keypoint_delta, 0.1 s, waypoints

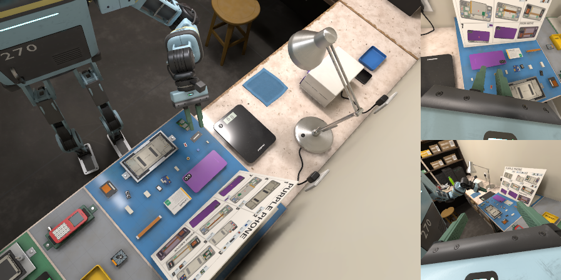R -477 631 222, 94 27 21, 21 2 -98, 110. L 59 868 420, 27 65 -71, -93 0 -36, 23. Base. Camera 1027, 11 91 39, 99 -12 0

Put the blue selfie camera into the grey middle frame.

R500499500499500501499501500 L494536475523520525516520538 B500500500
